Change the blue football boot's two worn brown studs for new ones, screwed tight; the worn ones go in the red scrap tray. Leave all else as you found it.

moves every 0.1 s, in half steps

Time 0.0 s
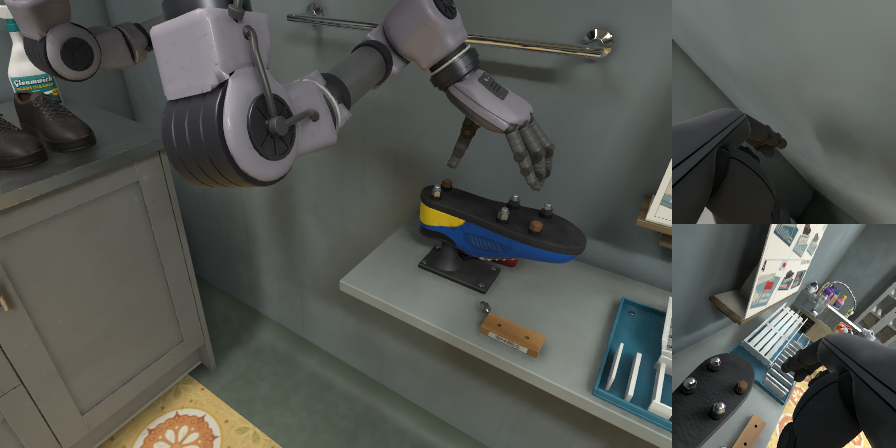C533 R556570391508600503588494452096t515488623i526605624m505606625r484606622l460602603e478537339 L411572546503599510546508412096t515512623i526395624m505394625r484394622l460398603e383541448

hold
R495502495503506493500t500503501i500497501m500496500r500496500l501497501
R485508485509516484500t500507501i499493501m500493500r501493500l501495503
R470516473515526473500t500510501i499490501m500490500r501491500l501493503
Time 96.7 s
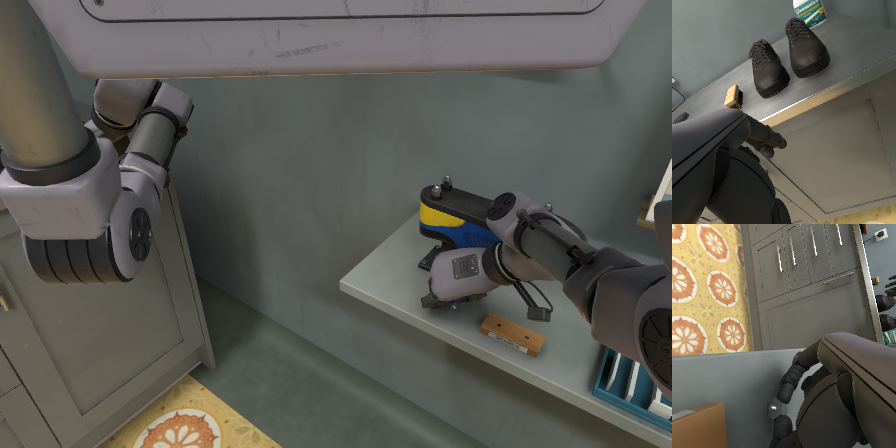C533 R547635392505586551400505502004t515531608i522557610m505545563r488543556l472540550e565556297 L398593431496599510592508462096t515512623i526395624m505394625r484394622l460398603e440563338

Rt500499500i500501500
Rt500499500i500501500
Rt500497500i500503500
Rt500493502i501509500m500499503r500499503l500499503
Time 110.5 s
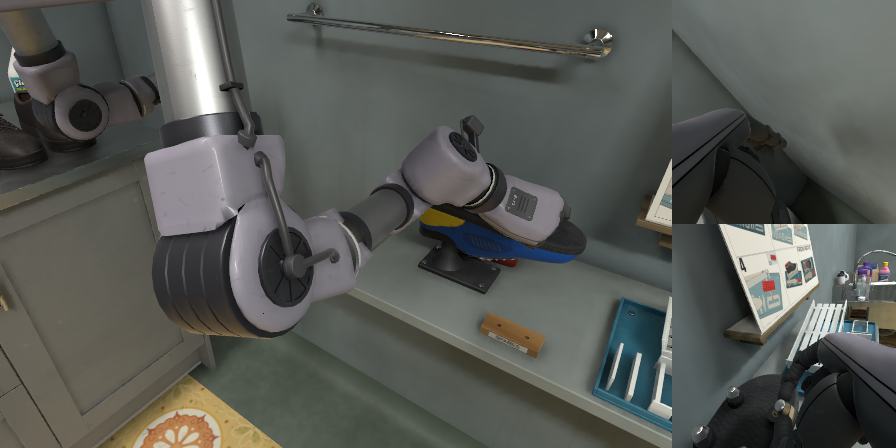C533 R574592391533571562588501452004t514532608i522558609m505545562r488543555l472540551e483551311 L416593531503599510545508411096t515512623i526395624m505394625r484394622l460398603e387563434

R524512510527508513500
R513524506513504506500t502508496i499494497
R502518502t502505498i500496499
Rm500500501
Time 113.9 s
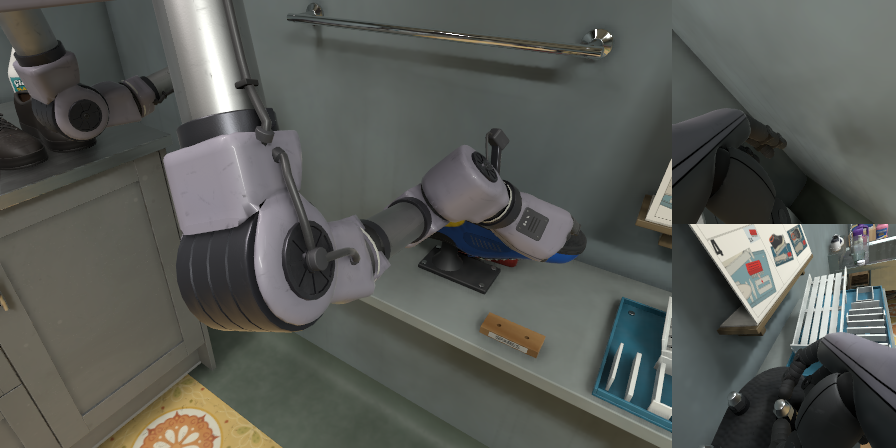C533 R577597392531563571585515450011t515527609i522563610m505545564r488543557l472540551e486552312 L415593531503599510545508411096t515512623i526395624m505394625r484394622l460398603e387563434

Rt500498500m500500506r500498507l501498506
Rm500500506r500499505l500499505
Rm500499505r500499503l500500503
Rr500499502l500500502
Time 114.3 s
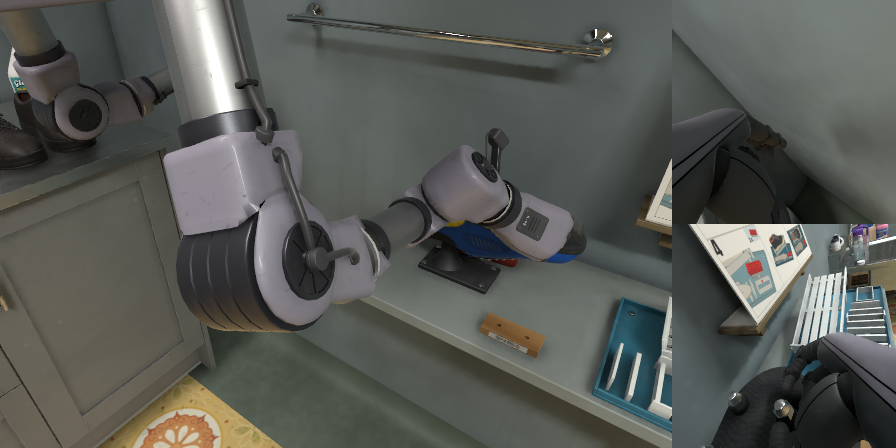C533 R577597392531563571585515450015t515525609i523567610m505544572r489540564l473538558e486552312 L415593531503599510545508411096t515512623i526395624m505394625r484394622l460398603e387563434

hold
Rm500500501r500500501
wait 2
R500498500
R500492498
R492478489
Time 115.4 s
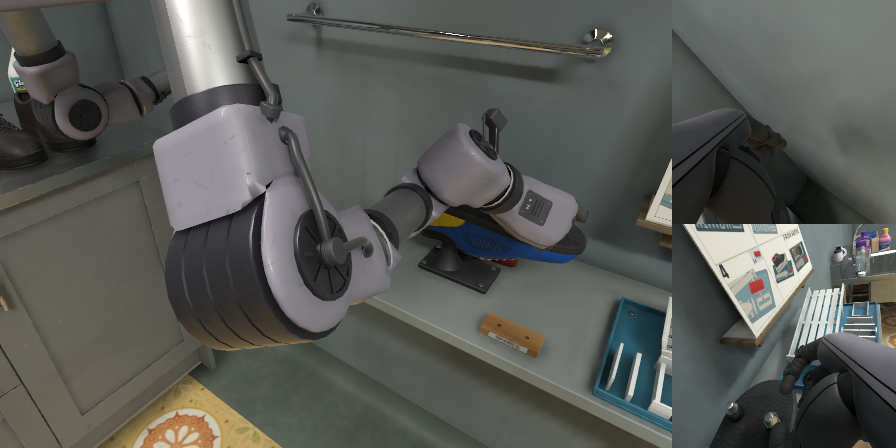C533 R574588387530567568587510452015t515525609i523567610m505544574r489540566l473538559e490543301 L415593531503599510545507411096t515512623i526395624m505394625r484394622l460398603e387563434

R507516493473488499500
R515532501480492500500
R513530504488496502500
R509518502
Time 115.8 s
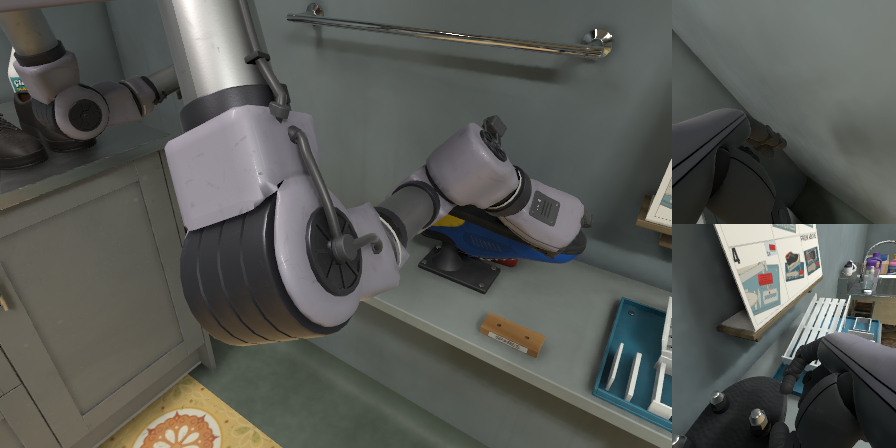C533 R576593385525577559590503457015t515525609i523567610m505544574r489540566l473538559e490546304 L415593531503599510545508411096t515512623i526395624m505394625r484394622l460398603e387563434

R504508501498500500500
R500502500
hold
hold
Rt500498503i500504505
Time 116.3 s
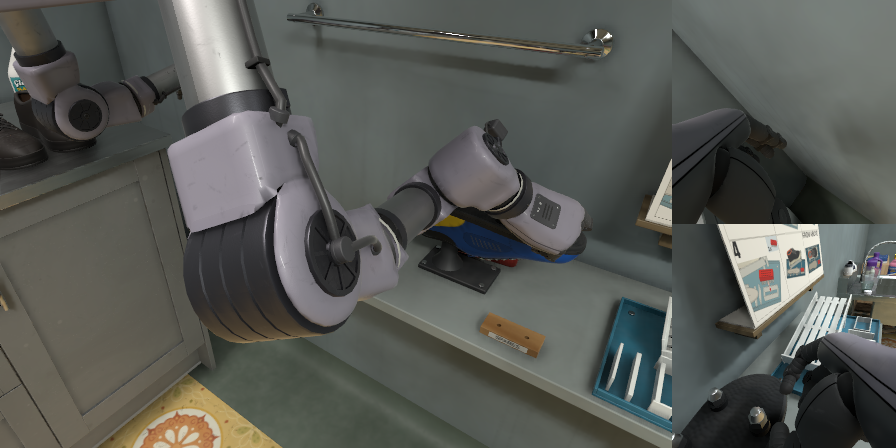C533 R576594386525578558590503457015t515525609i523567610m505544574r489540566l473538559e490546305 L415593531503599510545508411096t515512623i526395624m505394625r484394622l460398603e387563434

Rt500488512i501515514
Rt499474515i502528515
Rt500469510i502527508
Rt501477503i502520500
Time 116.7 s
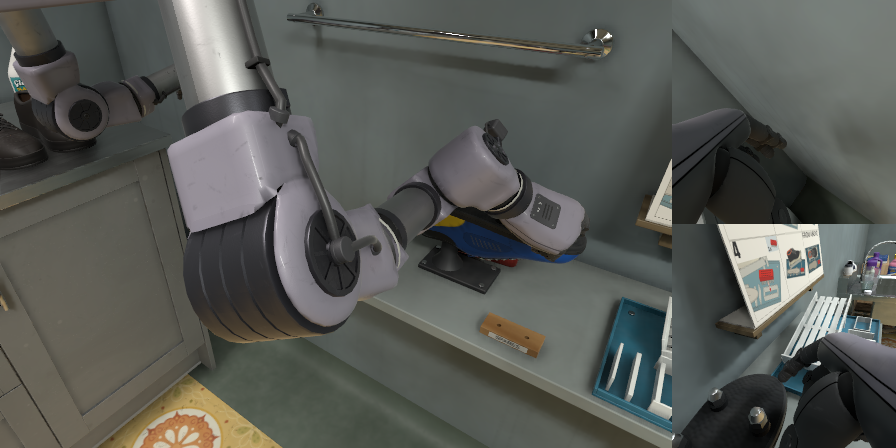C533 R576594386525578558590503457054t514500624i525596626m505544574r489540566l473538559e490546305 L415593531503599510545508411096t515512623i526395624m505394625r484394622l460398603e387563434

Rt501489499
Rt500495499
hold
hold
hold
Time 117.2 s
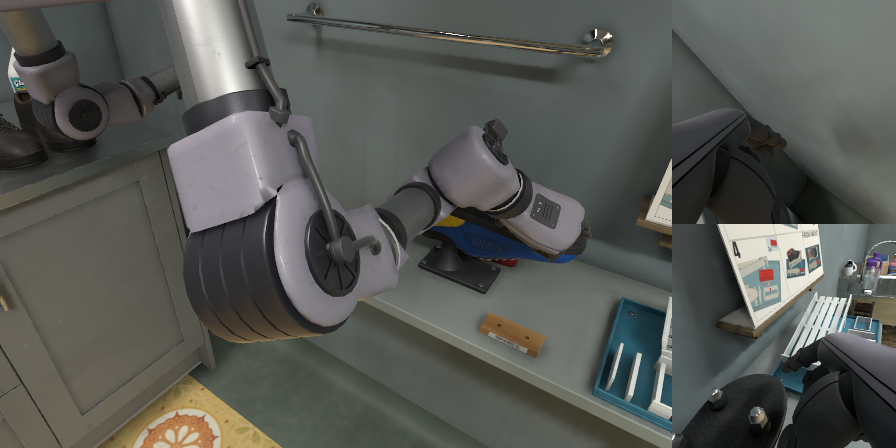C533 R576594386525578558590503457071t515488623i526605624m505544574r489540566l473538559e490546305 L415593531503599510545508411096t515512623i526395624m505394625r484394622l460398603e387563434

R500490502496494501500t500508501i499493501
R499480504494488501500t500512501i499490501
R499474506490482500500t500513501i499489501
R497472507487478498500t500511500i499490500
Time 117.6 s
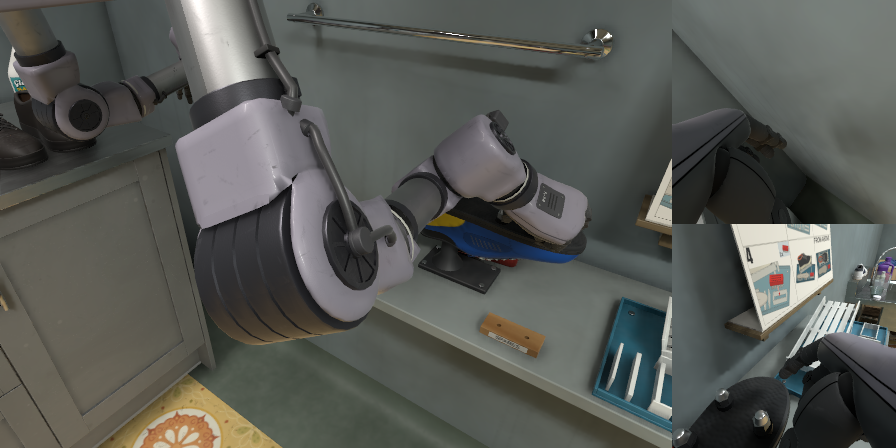C533 R576591386520580556594501465055t515499624i525595626m505544574r489540566l473538559e494544303 L416593531503599510545507411096t515512623i526395624m505394625r484394622l460398603e387563434

R500472510485476499500t500510500i499490500
R502474512486472501500t500511500i499489500
R503478516484468501500t500511500i499490500
R505484515480468502500t500511500i499489500
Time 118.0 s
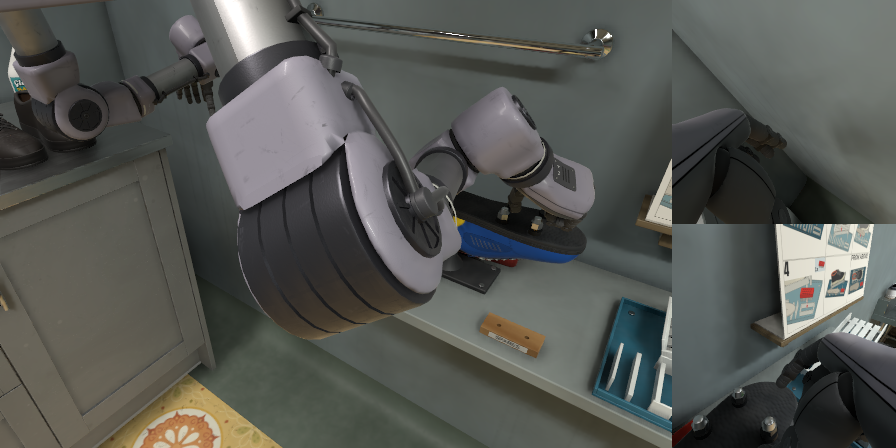C533 R576585389509586550599498485035t515512624i524581626m505544574r489540566l473538559e502537299 L416593531503599510545507411096t515512623i526395624m505394625r484394622l460398603e387563434

R505490515480468500500t500509500i499489500
R505494513480468500500t500508500i499489500
R504496509479468498500t500507500i500495500
R503498507479468496500t500502500i500496500
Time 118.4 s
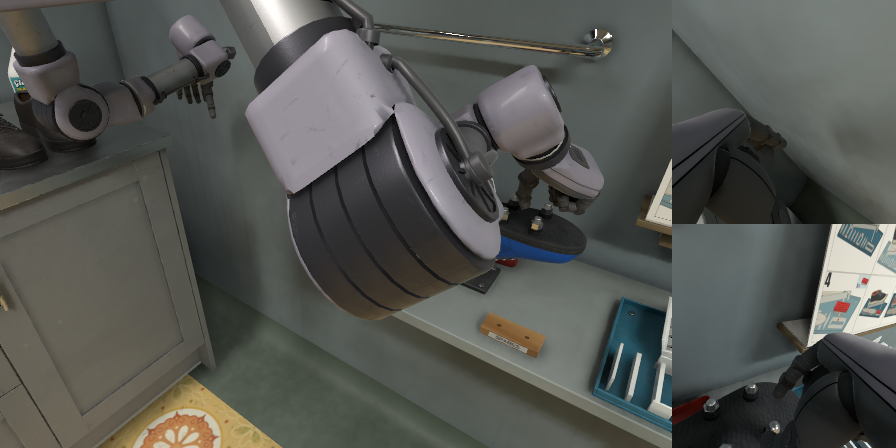C533 R576584391499593537599497510018t515523624i522569626m505544574r489540566l473538559e509534300 L416593531503599510545508411096t515512623i526395624m505394625r484394622l460398603e387563434

R503498507479470496500t500503500
R503500506479470496500i500495499
R503500504481470496500t500508498i499491497m500500498r500500498l500500499
R502502502481470496500t499500500i500500499m500500501r500500501l500500501
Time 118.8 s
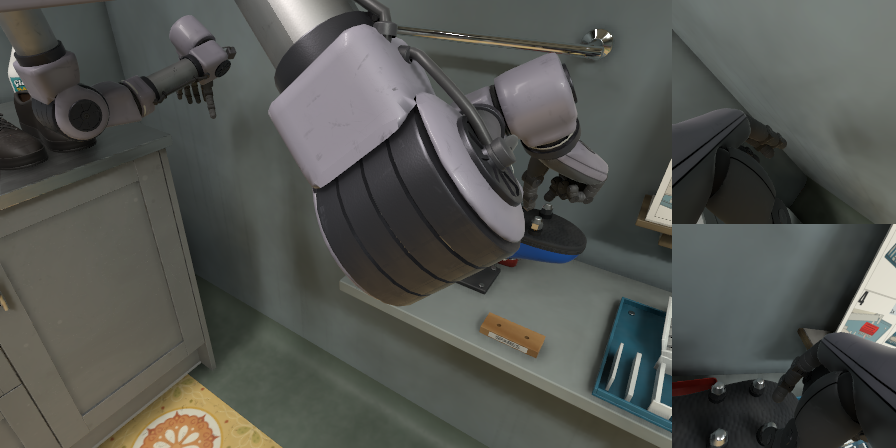C533 R577584392496598521594497533011t515527624i522563625m505544574r489540565l473538559e512533303 L415593531503599510545508411096t515512623i526395624m505394625r484394622l460398603e387563434

R502504502480470494500t500499500i501504501m500500501r500500501l500500501
R502506502482472493500m500500501r500500501
R500508500485476495500
R500508500487478496500
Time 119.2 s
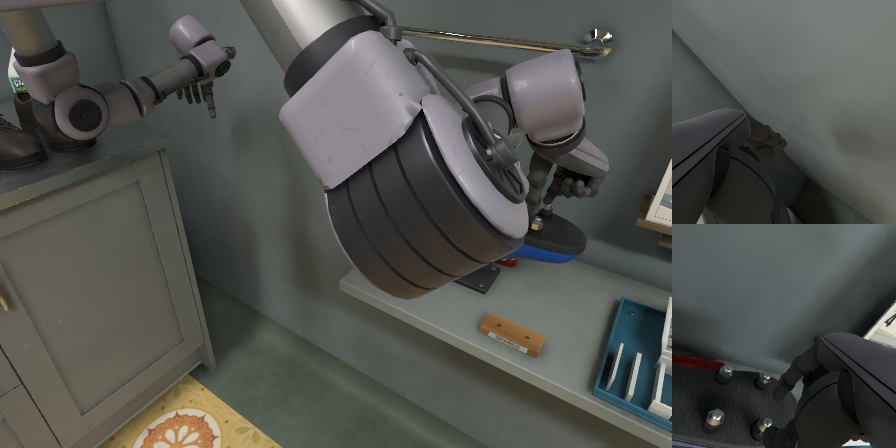C533 R577585391498600507585498553014t515526624i522567625m505544574r489540566l473538560e513535305 L415593531503599510545508411096t515512623i526395624m505394625r484394622l460398603e387563434

R500512500489482496500
R500516500491484496500
R500522500494490499500
R500526500
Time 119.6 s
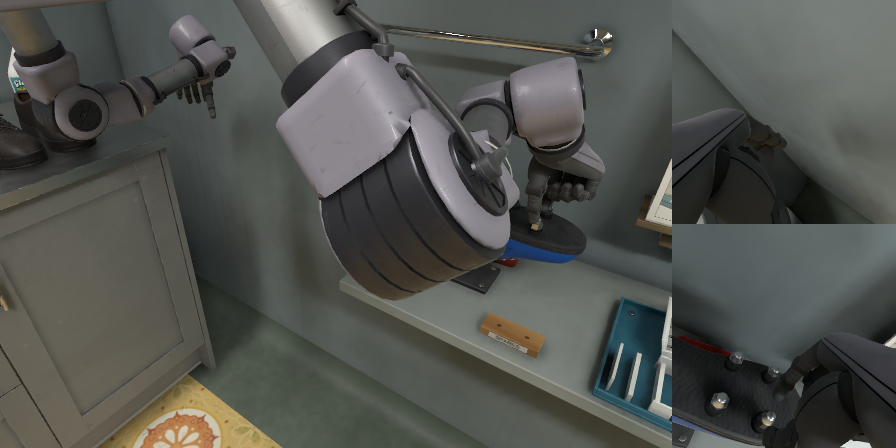C533 R577589391499600500578500562014t515526624i522567626m505544574r489540566l473538560e512538308 L415593531503599510545508411096t515512623i526395624m505394625r484394622l460398603e387563434

R500524500500498500500
R500520500
R500510500
R500504500
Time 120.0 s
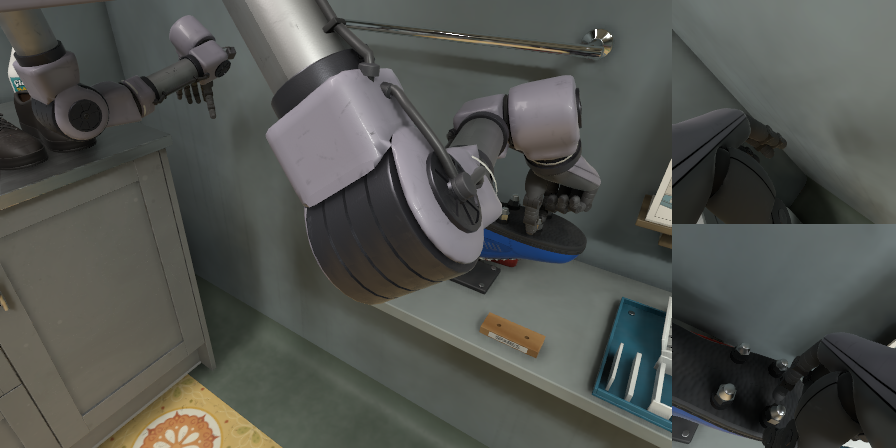C533 R577593391499600500578500563014t515526624i522567626m505544574r489540566l473538560e510541310 L415593531503599510545508411096t515512623i526395624m505394625r484394622l460398603e387563434

hold
hold
R489500508500500498500t500501500i500499500
R480500512
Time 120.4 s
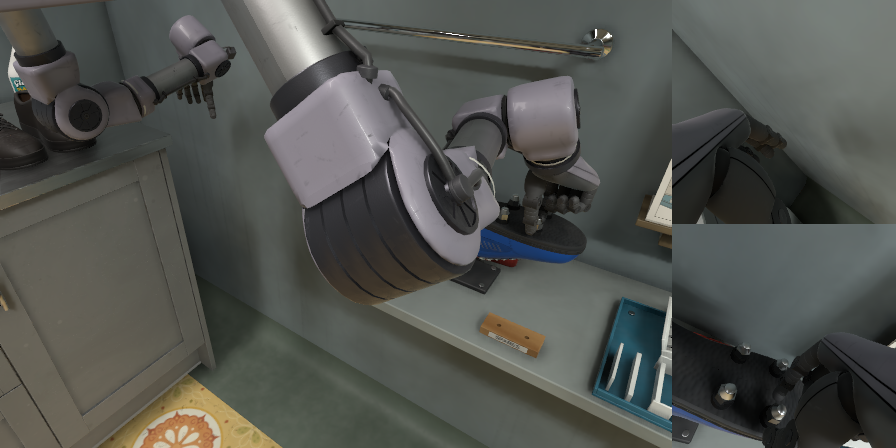C533 R577593392500600500578500563014t515526624i522566626m505544574r489540566l473538560e508542310 L416593531503599510545508411096t515512623i526395624m505394625r484394622l460398603e387563434

R478500504t500506499i499493498m500500499r500500499l500500499
R488500488t500502500i500498500m500500499r500500499
R511500471t500503499i500497499
R532500467t500508498i499492498m500500498r500501498l500500498
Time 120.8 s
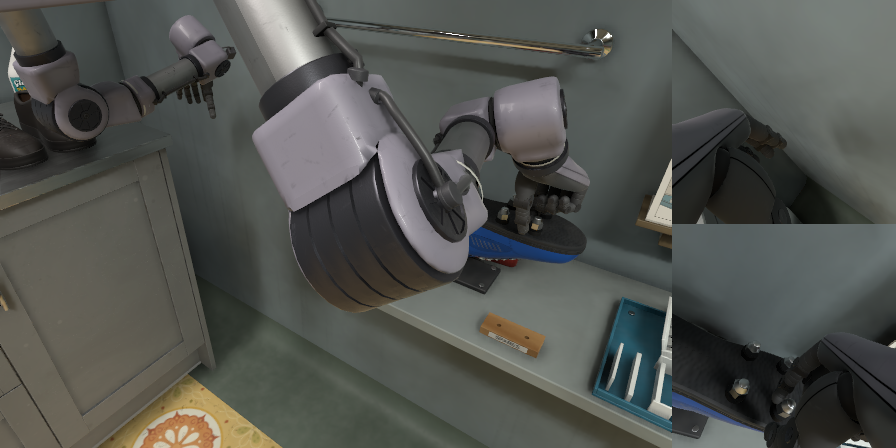C533 R574593390500600501577499563009t515530624i522565625m505544574r489540565l473538559e508540307 L415593531503599510546508411096t515512623i526395624m505394625r484394622l460398603e387563434

R544500487t501514496i499483494m500500497r500500497l500500497
R536500517498502500500m500500497r500500497
R500502545t500492503i501506502m500500502r500500502l500500502
R470502545t499488504
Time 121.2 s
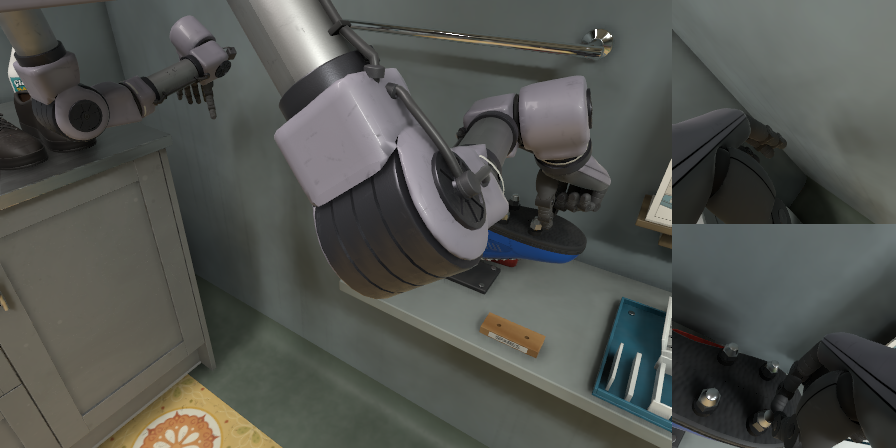C533 R581593392500600499578500563000t512540621i521553622m505543571r489540563l473538557e510543313 L416593531503599510545508411096t515512623i526395624m505394625r484394622l460398603e387563434

R456502513t502488504m500500503r500500503
R453504480t507488504l500500501
R476508462t511485504
R517504462t509494501
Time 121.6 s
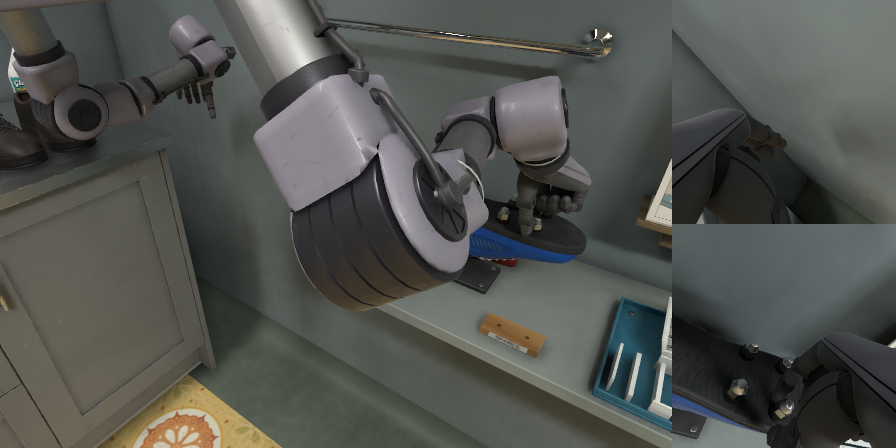C533 R574593390500600500578500563013t513527625i522567626m505543574r489540566l473538559e508540308 L415593531503599510546508411096t515512623i526395624m505394625r484394622l460398603e387563434

R545500489t503501500
R535500522t500503499i499494499
R499502547t499503499
R472500544i500499500
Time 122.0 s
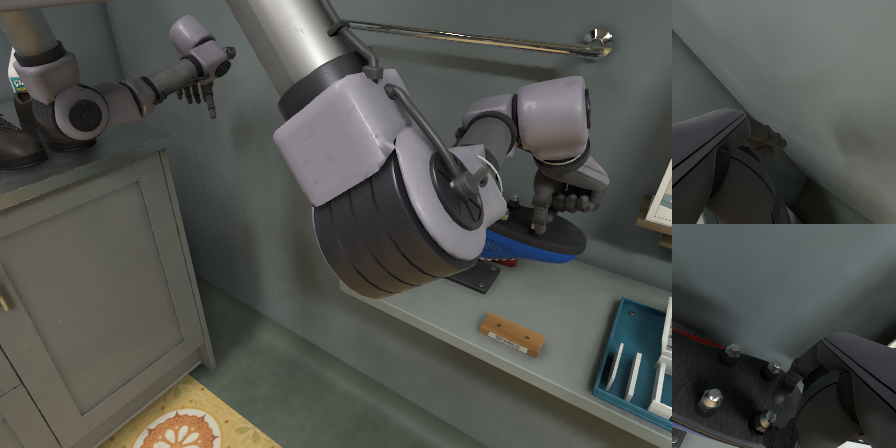C533 R580593393500600499578500563014t512524625i522563626m505543574r489540566l473538559e510543313 L416593531503599510545508411096t515512623i526395624m505394625r484394622l460398603e387563434

R461498510t503505500i500501500
R467500476t504508499
R499500453t501503500
R529500458
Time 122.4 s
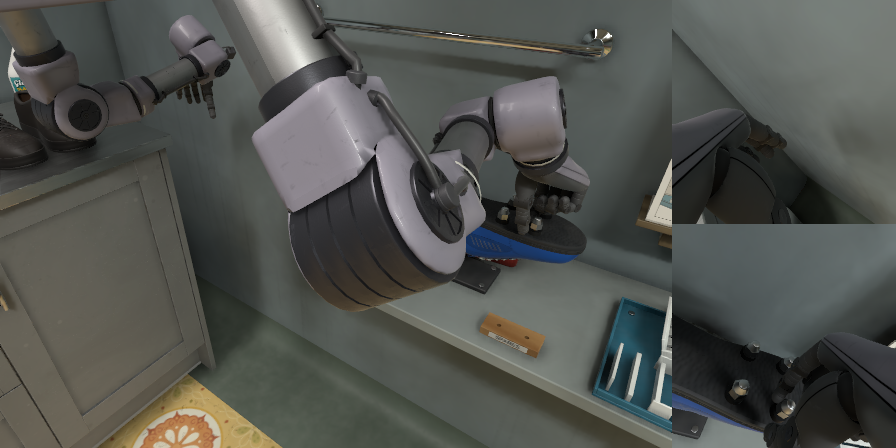C533 R574593390500600500578500563011t515530624i522567626m505543574r489540566l473538559e508540308 L415593531503599510546507411096t515512623i526395624m505394625r484394622l460398603e387563434

R543500490t500499500
R533500524i500494499
R499500547i500498500
R470500545
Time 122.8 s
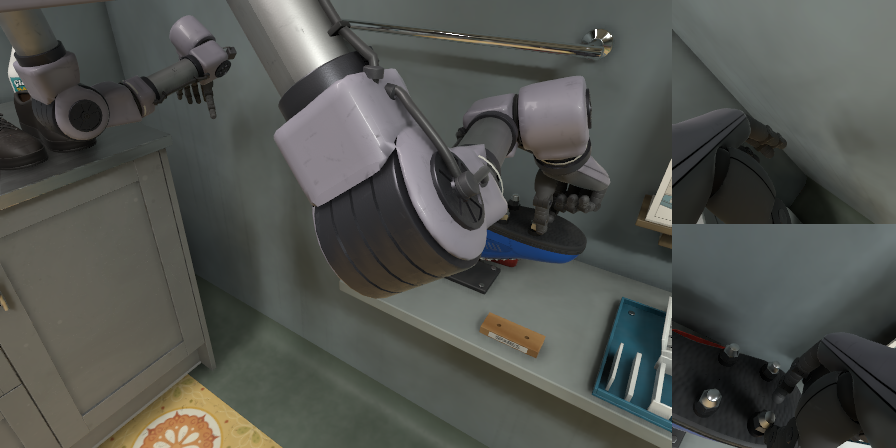C533 R580593392500600499578500563013t511526624i522564626m505543574r489540566l473538559e510543313 L416593531503599510545508411096t515512623i526395624m505394625r484394622l460398603e387563434

R460500512
R467500478t505507500
R499500453
R529498458t500501500
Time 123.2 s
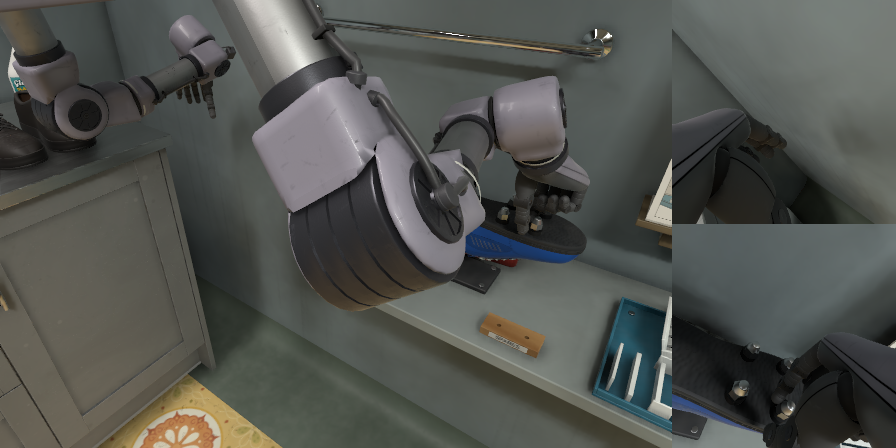C533 R574593390500600500578500563011t516529625i522566626m505543574r489540566l473538559e508540308 L415593531503599510546507411096t515512623i526395624m505394625r484394622l460398603e387563434

R543500490i500498499
R533502524i499495499
R499502547
R470500543
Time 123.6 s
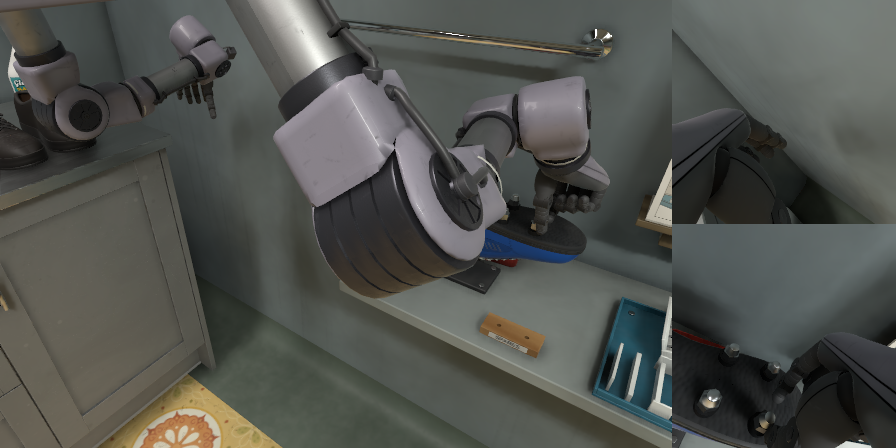C533 R580594393500600499578500563013t511526625i522564626m505543574r489540566l473538559e510543314 L416593531503599510545508411096t515512623i526395624m505394625r484394622l460398603e387563434

R459498510
R467500478t506507499i500501500
R500500455
R529498458t500501500
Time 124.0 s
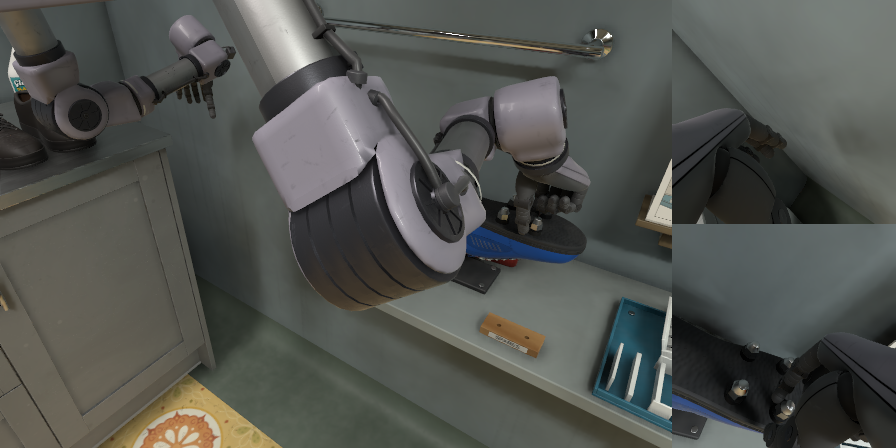C533 R575593390500600500578500563011t516530624i522567626m505543574r489540566l473538559e508540308 L415593531503599510546507411096t515512623i526395624m505394625r484394622l460398603e387563434

R541500490t499499500i500497499
R531500525i499494499
R499500547i500498500
R471500542
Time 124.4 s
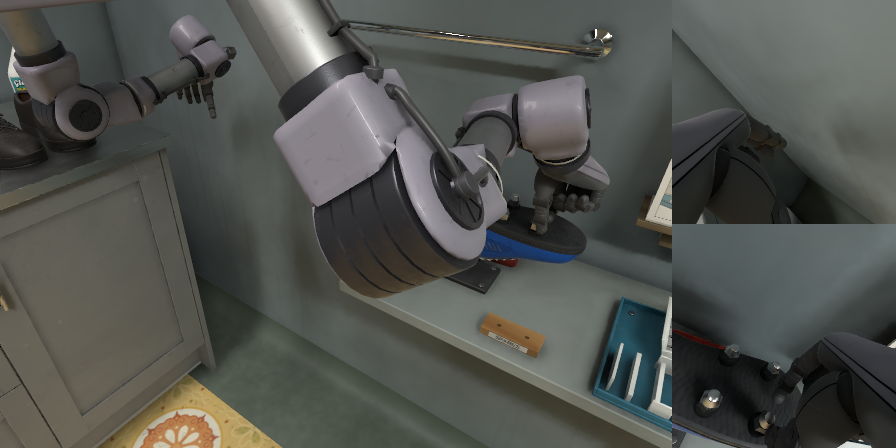C533 R580593392500600499578500563013t511526624i522563626m505543574r489540566l473538559e510543313 L416593531503599510545508411096t515512623i526395624m505394625r484394622l460398603e387563434

R459500510i500501500
R467500478t506507500
R500500455t502503500
R529500458
